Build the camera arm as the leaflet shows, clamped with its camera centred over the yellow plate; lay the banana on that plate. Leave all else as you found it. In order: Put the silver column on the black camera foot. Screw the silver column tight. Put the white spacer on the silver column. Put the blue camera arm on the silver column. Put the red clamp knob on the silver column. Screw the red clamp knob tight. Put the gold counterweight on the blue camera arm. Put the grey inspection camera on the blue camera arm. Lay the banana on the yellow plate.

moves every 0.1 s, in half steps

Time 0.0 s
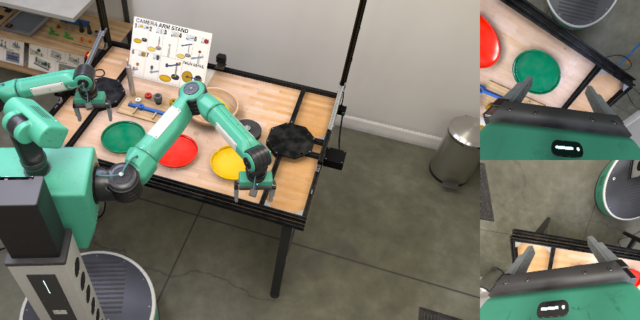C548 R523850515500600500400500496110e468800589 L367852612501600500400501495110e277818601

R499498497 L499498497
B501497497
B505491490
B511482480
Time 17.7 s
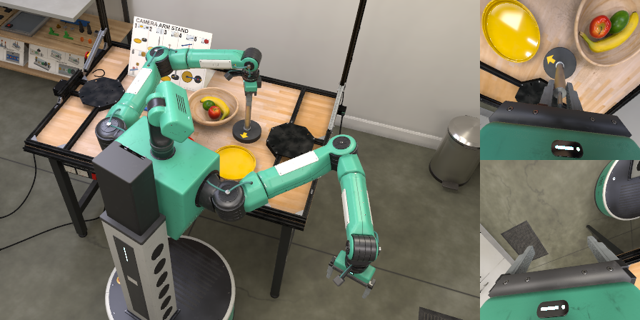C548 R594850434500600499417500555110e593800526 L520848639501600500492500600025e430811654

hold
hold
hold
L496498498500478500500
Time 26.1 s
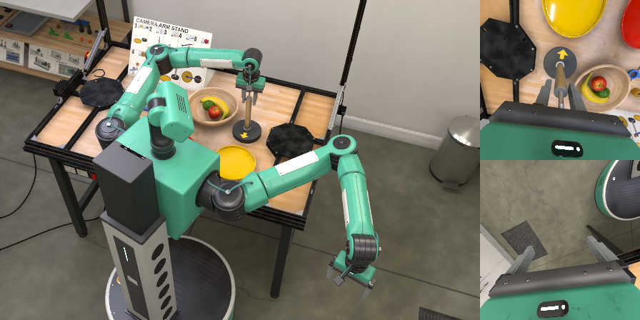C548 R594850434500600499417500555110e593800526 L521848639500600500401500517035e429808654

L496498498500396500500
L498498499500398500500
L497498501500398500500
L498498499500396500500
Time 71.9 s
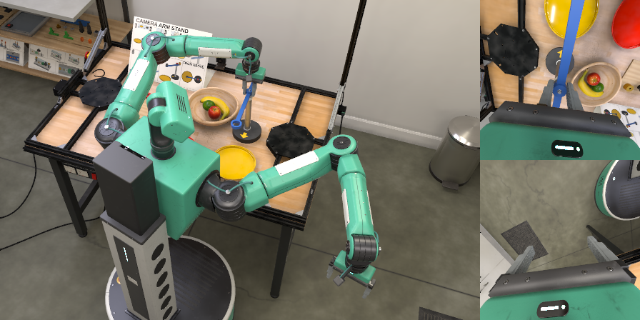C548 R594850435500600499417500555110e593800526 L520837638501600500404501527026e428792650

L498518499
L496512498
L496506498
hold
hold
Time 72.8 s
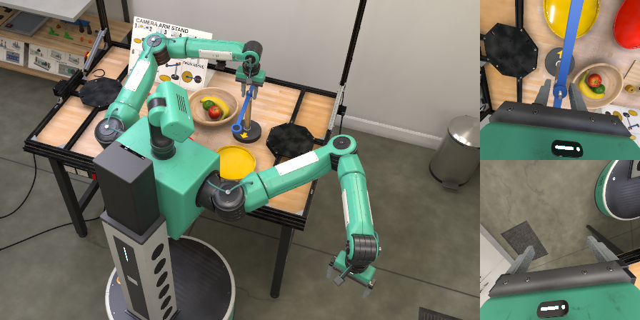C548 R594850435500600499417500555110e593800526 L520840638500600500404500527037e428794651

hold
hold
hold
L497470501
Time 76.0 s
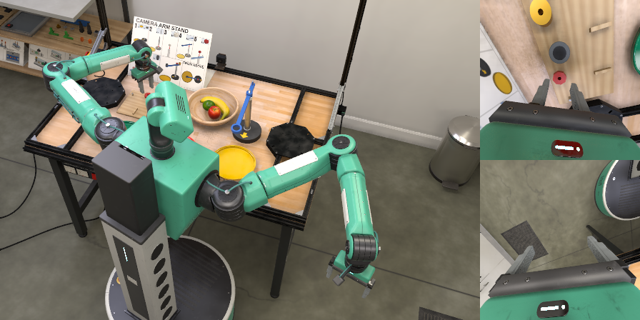C548 R594850435500600499417500555110e593800526 L406880691501600500430501429043e331819635

L498520499
hold
hold
L500498500
hold
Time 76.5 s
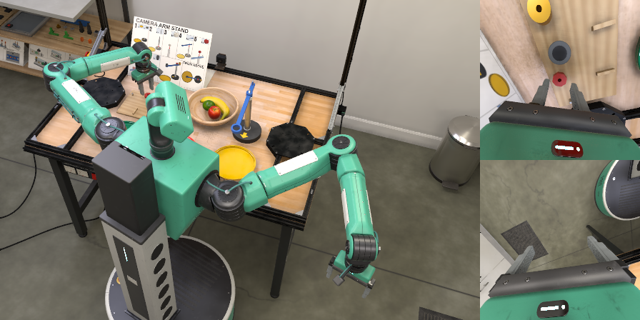C548 R594850435500600499417500555110e593800526 L406882691501600500430501429043e331819635

hold
hold
L501498498
L502498496
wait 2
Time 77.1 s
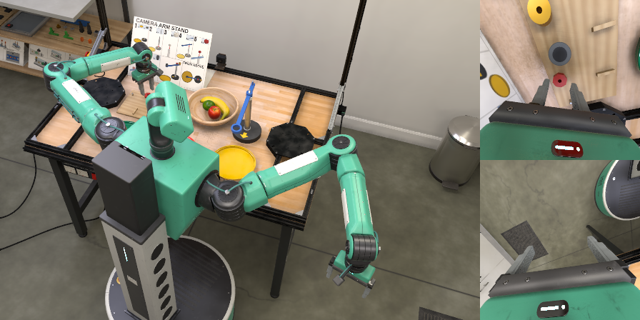C548 R594850435500600499417500555110e593800526 L406882691501600501430501429043e331819635

L500498500
hold
hold
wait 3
L499514497
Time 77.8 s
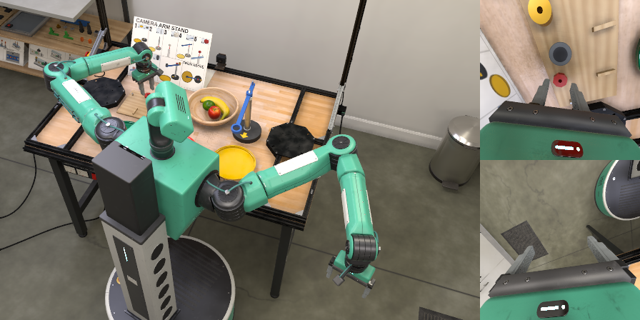C548 R594850435500600499417500555110e593800526 L406882691501600500430501429043e331819635

L499530497
L499534497
L498530499
L498520499
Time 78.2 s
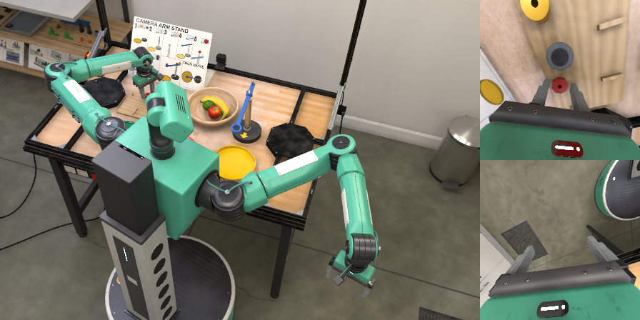C548 R594850435500600499417500555110e593800526 L406889691501600500430501429043e332821636

L499512497
L499504497
Le505494502
L498498499500502500460
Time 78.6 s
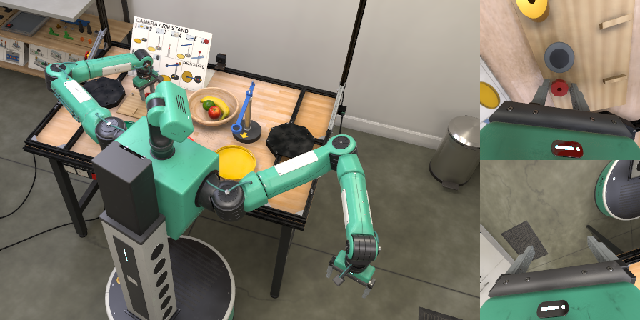C548 R594850435500600499417500555110e593800526 L406891691501600500430501429043e332821636

L500498500500502500460
L501500498500500500463
hold
hold
L498498499
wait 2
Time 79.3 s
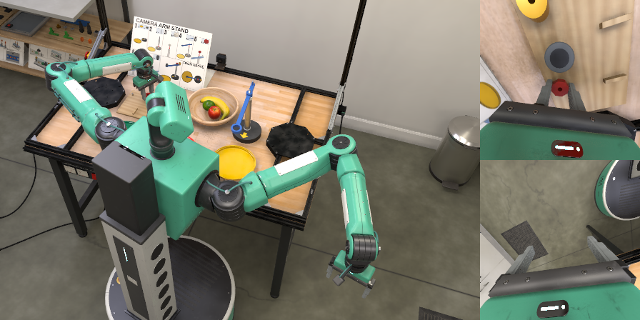C548 R594850435500600499417500555110e593800526 L406891691501600500429501429033e332820636

hold
L499472497
L503442497500498500500
L517426490500492500500
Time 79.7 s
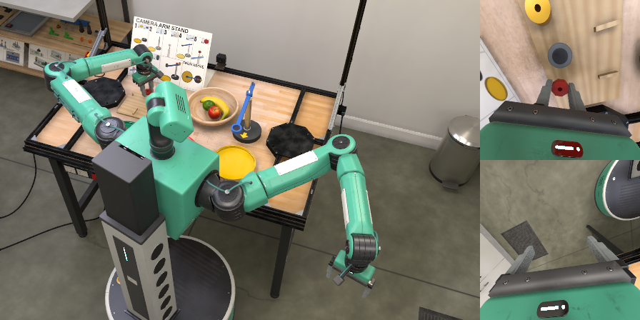C548 R594850435500600499417500555110e593800526 L407883690501600500431501428033e331819635

L536422483500484500500
L558432473499476502500
L575442463499468502500e541474531
L581450459500464500500e545470531
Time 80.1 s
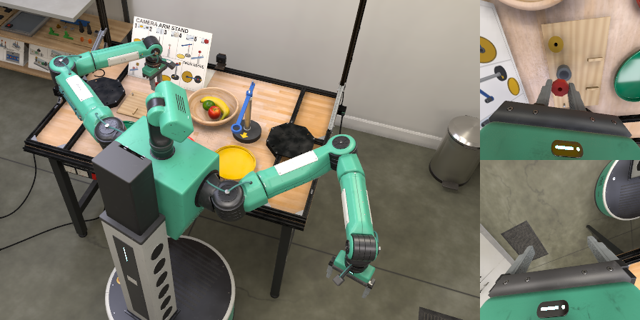C548 R594850435500600499417500555110e593800526 L421869684500600500447500415033e337815640

L580450461500464500500e549476532
L580450461500464500500e555474533
L580452461500462500500
L580452461500464500500
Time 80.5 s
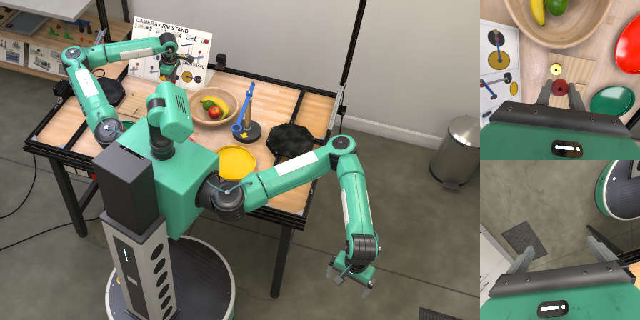C548 R594850435500600499417500555110e593801526 L439858675500600500473500404033e348809646

L583450460501464498500
L581450459498464499500
L580450461498464499500
L582450462500462500500e576460520
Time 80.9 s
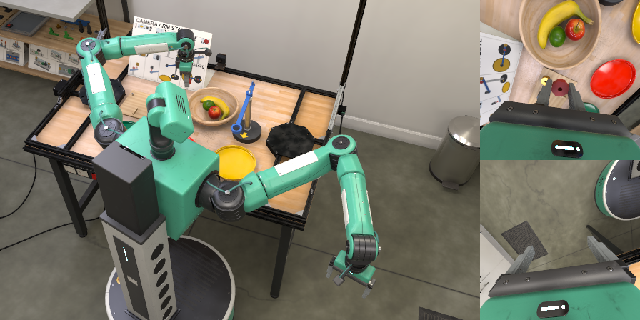C548 R594850435500600499417500555110e593800526 L457848666500600500501500400033e364802652

L580452463500464500500e577456514
L580452461501464498500
L580452461501464498500
L580450463500464500500
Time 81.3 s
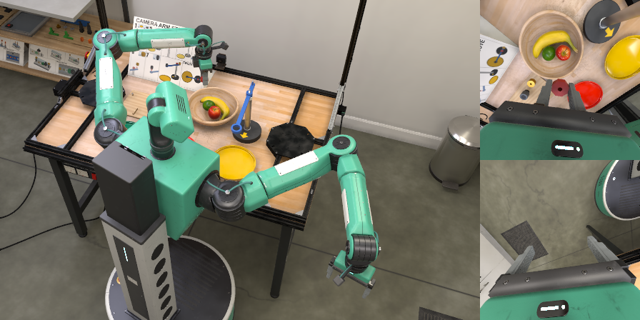C548 R594850434500600499417500555110e593800526 L476837658500600500528500404033e381793654

L578450462500464500500
L579452460501464498500
L580452461501464498500e583458486
L580450461501464498500
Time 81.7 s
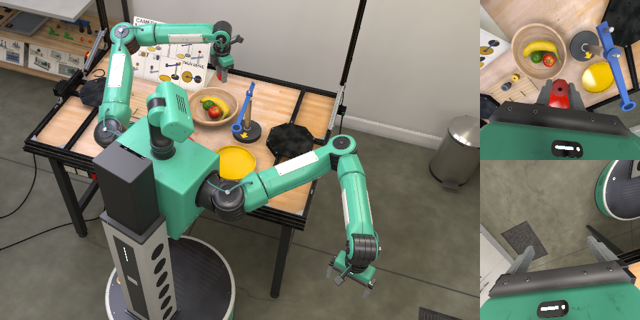C548 R594850434500600499417500555110e593800526 L494826649501600500554499416033e399784652

L580450461501464498500
L578452462500464500500
L577454464500464500500
L570462465501466498500
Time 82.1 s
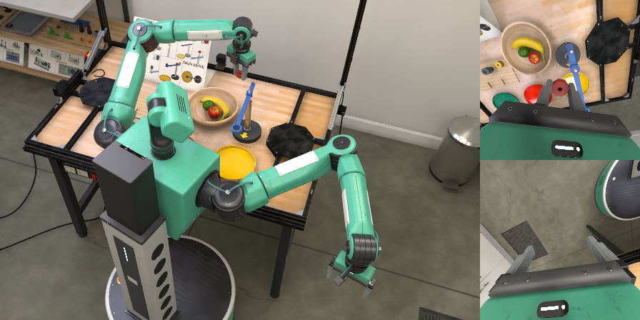C548 R594850434500600499417500555110e593800526 L512816641500600500575499434033e418776646

L557478470501470498500
L537506481501482498500
L517530490
L503530497500498500500
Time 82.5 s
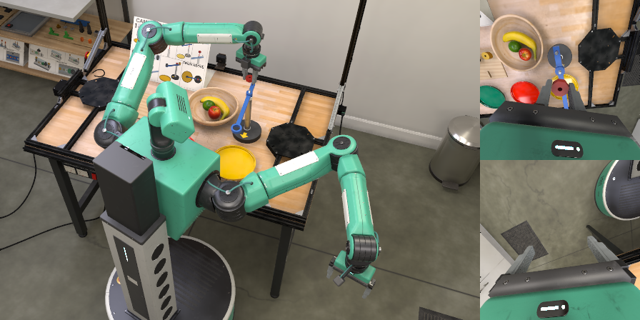C548 R594850435500600499417500555110e593800526 L520819637501600500582499443033e426775643

L498520499
L499508497
hold
L496498498
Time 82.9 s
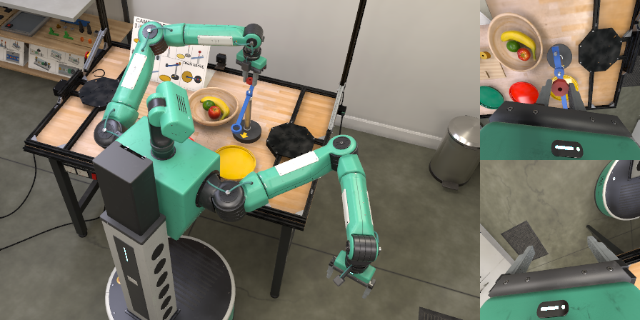C548 R594850434500600499417500555110e593800526 L520821637501600500583499444033e427776644

hold
hold
hold
L496498500
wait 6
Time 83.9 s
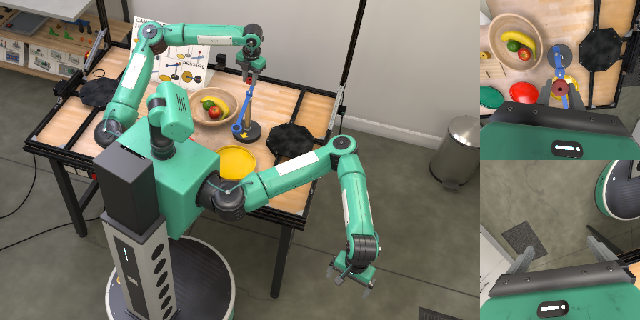C548 R594850434500600499417500555110e593800526 L520821637501600500583499444033e427776644

L498518504e501504503
L500536509
L499538508
L498532504
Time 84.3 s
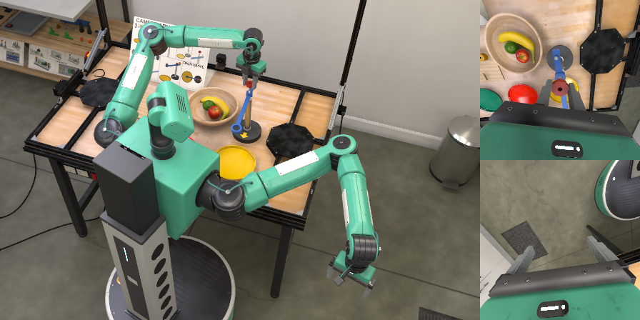C548 R594850434500600499417500555110e593800526 L520827638501600500583499444033e427778645

L497524501
L496514498
L496506498
hold
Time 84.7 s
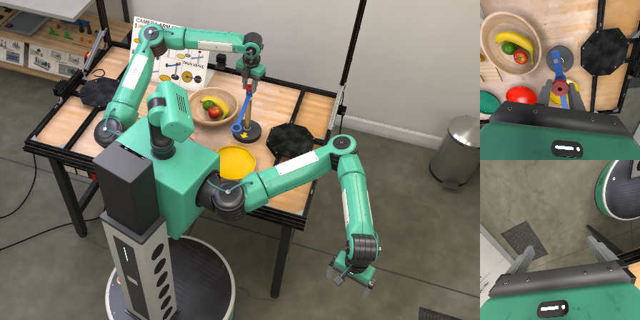C548 R594850434500600499417500555110e593800526 L520831639501600500583499444033e427780646

hold
hold
L498498499500458500500
L498498499500414500500
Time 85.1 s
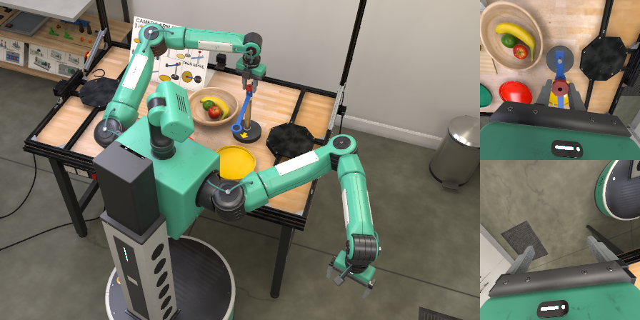C548 R594850435500600499417500555110e593800526 L520831639501600500593499464033e427779646

L496498498500402500500
L496498498500402500500
L498498499500400500500e504472482
L497498501500406500500
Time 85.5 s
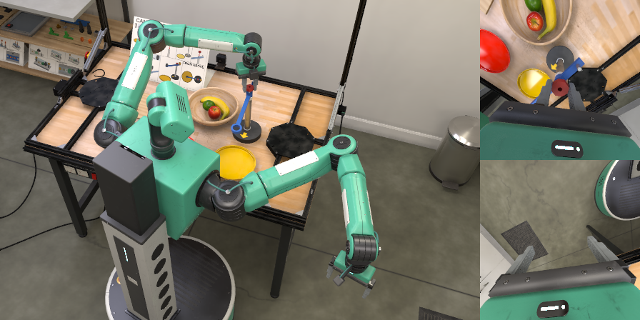C548 R594850434500600499417500555110e593800526 L520831639501600500592499538033e426774643

L496504500502442501500
L494510499
L496508500
L494502499500508500500
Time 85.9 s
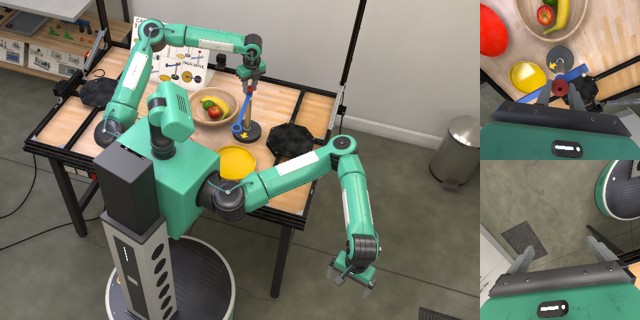C548 R594850434500600499417500555110e593800526 L520833639500600501585499552033e427772641

L494502499500544500500
L494502499500584500500
L494502499500602500500
L494502499499604502500
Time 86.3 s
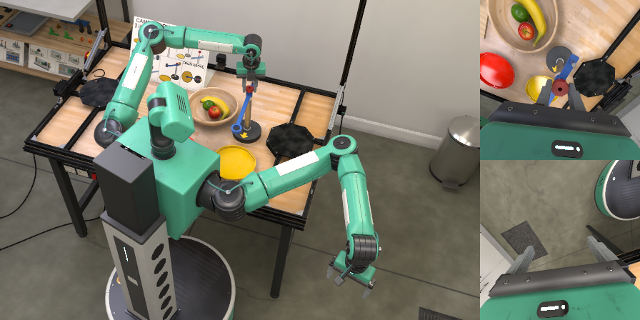C548 R594850434500600499417500555110e593800526 L520833639501600501600499494033e426776644

L496502500499604502500
L496502500500606500500
L494502499499606502500e505524509
L494502499499606502500
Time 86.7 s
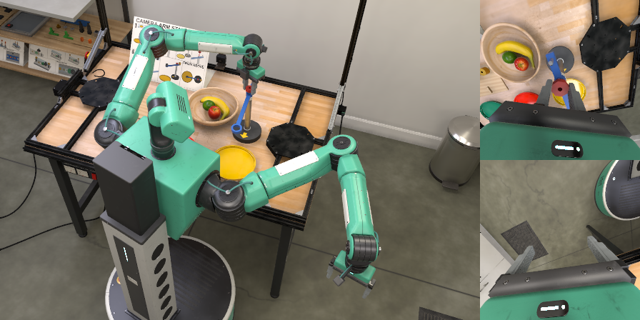C548 R594850434500600499417500555110e593800526 L520833639501600501565500424033e427782646

L496502500499604502500
L496502500499604502500
L494502499499604502500
L494502499499606502500e506520507
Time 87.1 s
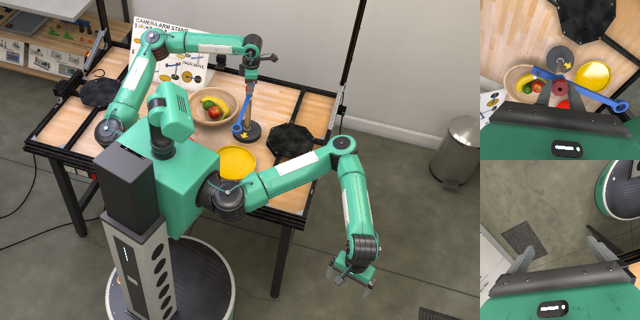C548 R594850434500600499417500555110e593800526 L520833639501600501493501400033e427787648

L496502498499604502500
L495502498499606502500
L495502498499606502500
L495502498499604502500
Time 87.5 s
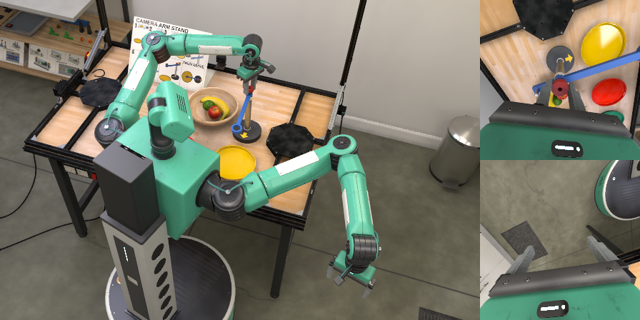C548 R594850435500600499417500555110e593800526 L520833639501600501424501435033e428791650

L495502498499604502500
L495502498499606502500e510516502
L495502498499606502500
L495502498499606502500
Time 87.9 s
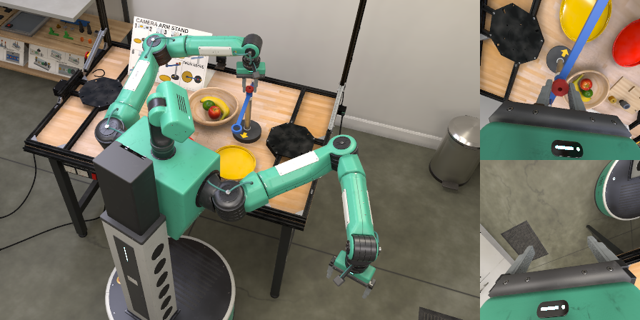C548 R594850434500600499417500555110e593800526 L520833639501600501400501508033e428794651

L495502498499604502500
L495502498499606502500
L495502498501606503500
L495502498501606503500e509510500
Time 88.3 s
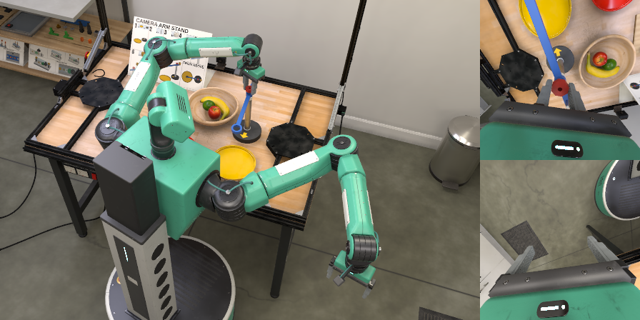C548 R594850434500600499417500555110e593800526 L520833639501600500436501577033e429798652

L495502498501606503500
L495502498501596503500
L494502499501560503500
hold
